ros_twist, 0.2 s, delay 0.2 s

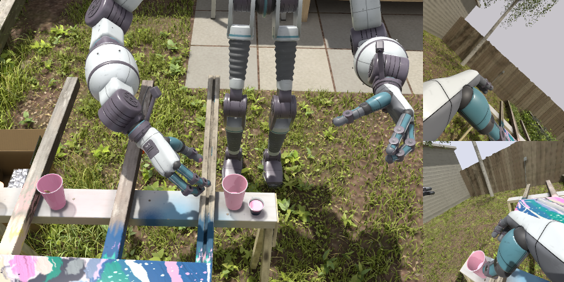R 736 -196 849, -16 73 -67, 98 22 0, 69, tips 22 13 154, 30 103 155, 6 103 154. L 777 175 1035, 64 -75 -17, -77 -62 -13, 119, tips 21 13 152, 30 -130 154, 6 -130 154. Camera 1498 -125 1747, -69 -4 -72, -5 100 0

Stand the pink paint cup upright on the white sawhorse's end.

right_twist: {linear: {x: 0.000, y: -0.002, z: 0.003}, angular: {x: 0.00, y: 0.00, z: 0.00}}
right_gripper: {position: 0.069}
right_thumb: {thumb_x: 0.000, thumb_y: 0.000, thumb_z: 0.000}
right_index: {index_x: 0.000, index_y: 0.000, index_z: 0.000}
right_middle: {middle_x: 0.000, middle_y: 0.000, middle_z: 0.000}
left_twist: {linear: {x: 0.000, y: 0.001, z: 0.000}, angular: {x: 0.00, y: 0.00, z: 0.00}}
left_gripper: {position: 0.119}
left_thumb: {thumb_x: 0.000, thumb_y: 0.000, thumb_z: 0.000}
left_index: {index_x: 0.000, index_y: 0.000, index_z: 0.000}
left_middle: {middle_x: 0.000, middle_y: 0.000, middle_z: 0.000}
